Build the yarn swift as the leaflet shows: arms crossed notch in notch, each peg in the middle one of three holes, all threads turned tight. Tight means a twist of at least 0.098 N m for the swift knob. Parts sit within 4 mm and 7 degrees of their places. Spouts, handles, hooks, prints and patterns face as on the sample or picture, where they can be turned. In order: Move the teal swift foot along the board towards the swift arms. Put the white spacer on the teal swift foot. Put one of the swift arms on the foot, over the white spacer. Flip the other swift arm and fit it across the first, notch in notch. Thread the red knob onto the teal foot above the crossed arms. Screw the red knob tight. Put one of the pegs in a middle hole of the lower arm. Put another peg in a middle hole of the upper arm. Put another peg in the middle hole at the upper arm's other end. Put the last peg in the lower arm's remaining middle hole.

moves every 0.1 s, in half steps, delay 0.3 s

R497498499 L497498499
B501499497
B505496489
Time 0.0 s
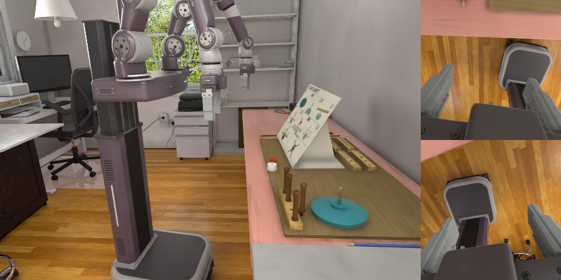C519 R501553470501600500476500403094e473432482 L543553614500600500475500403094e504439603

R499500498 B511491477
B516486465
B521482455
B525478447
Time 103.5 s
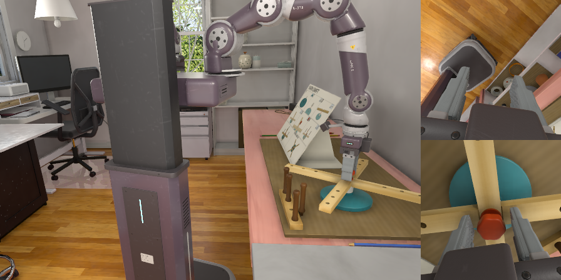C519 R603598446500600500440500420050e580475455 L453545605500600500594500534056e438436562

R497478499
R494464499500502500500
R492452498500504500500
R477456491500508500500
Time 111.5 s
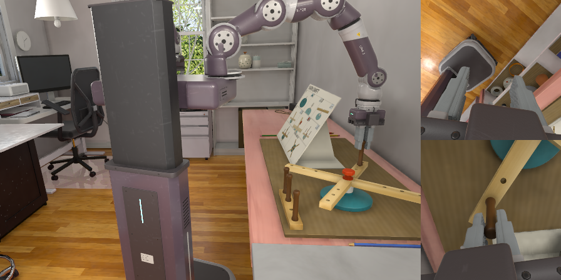C519 R625587473498600497400498498017e585472478 L453545605500600500594500534056e438437561

R493506497502500499500
R492498495503500498500
R492492495
R495490496503500501500
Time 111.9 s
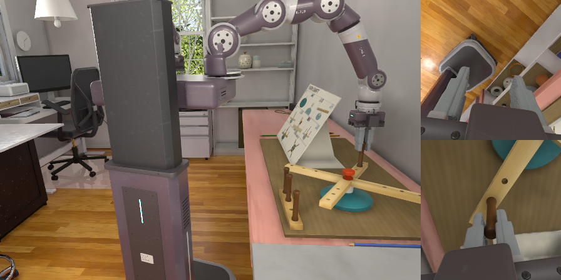C519 R626588473499600497400499498017e586474478 L453545605500600500594500534056e438437561

R495490496
R496492498502500499500
hold
hold
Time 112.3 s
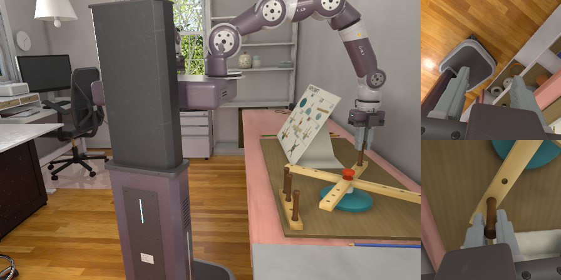C519 R625586473500600499400500498017e585472477 L454545605500600500594500534056e438437561

R497498499
R497498499500500500524
hold
hold
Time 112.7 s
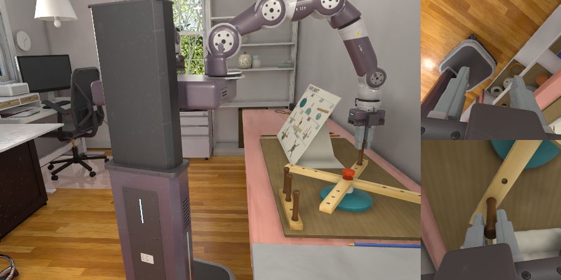C519 R625586473500600500400500498017e584471476 L453545605500600500594500534056e438437561

hold
R497496499
R497488499
R497478499
R496460498
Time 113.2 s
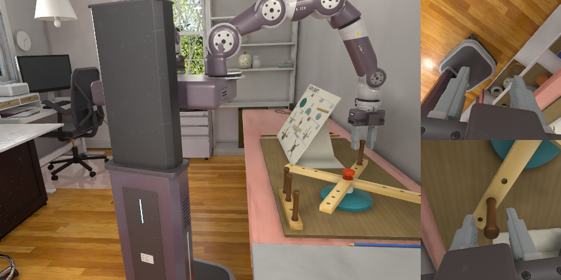C519 R625586473500600500400500498041e584471476 L453545605500600500594500534056e438437561

R491448497
R473450491
R451458487
R427470478
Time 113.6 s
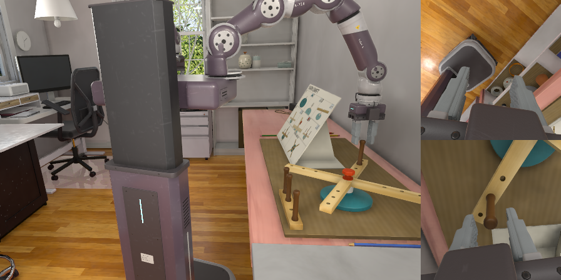C519 R625580473500600500400500498041e583467476 L453545605500600500594500534056e438437561

R408482472
R403494468
R403502460
R404510455
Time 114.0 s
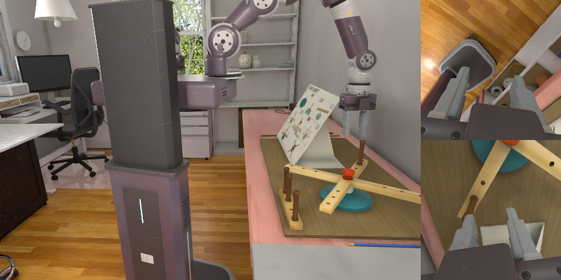C519 R613572469501600500400501498041e577456475 L453545605500600500594500534056e438437561

R404514455498500501500
R404518455
R406520454
R409524454
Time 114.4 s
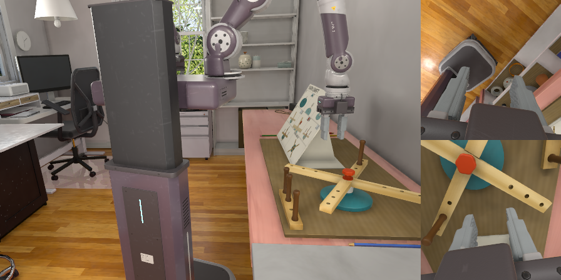C519 R592573461501600500400501498041e570450468 L453545605500600500594500534056e438437561

R411528455500500500500
R417530456
R424528456
R441522467
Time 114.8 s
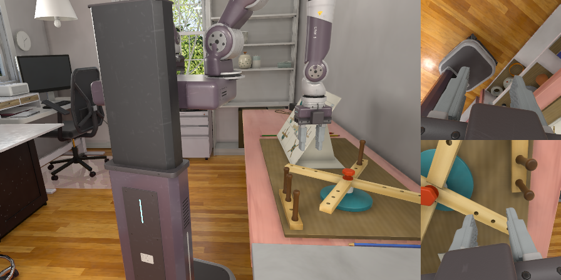C519 R572579451501600500400501498041e565451457 L453545605500600500594500534056e438437561

R461516480
R482508490
hold
hold
